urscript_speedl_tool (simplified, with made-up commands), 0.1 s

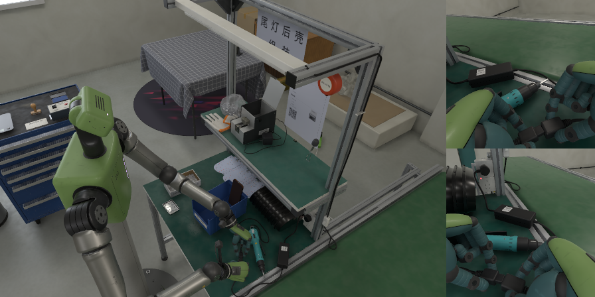R 70 1296 733, 6 82 57, 100 -1 -10, 7, tips 19 30 124, 15 60 125, 7 45 63, -10 43 55, -22 42 51. L 78 1298 787, -6 87 -49, -99 1 14, 6, tips 18 -31 125, 16 -58 126, 7 -45 63, -10 -43 56, -22 -42 51. Camera 1329, 0 65 76, 100 0 0

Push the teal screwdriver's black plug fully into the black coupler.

right: speedl(in_tool([0.007, 0.006, 0.009, -0.09, -0.05, 0.12]), a=5)
right: rq_move(255)
right: set_thumb([0.000, 0.042, -0.030])
right: set_index([0.010, -0.030, -0.030])
right: set_middle([0.000, 0.000, 0.000])
right: set_ring([0.000, 0.000, 0.000])
right: set_little([0.000, 0.000, 0.000])
left: speedl(in_tool([0.007, 0.002, -0.006, 0.06, 0.00, -0.10]), a=5)
left: rq_move(255)
left: set_thumb([0.008, -0.040, -0.030])
left: set_index([0.016, 0.031, -0.030])
left: set_middle([0.000, 0.000, 0.000])
left: set_ring([0.000, 0.000, 0.000])
left: set_little([0.000, 0.000, 0.000])
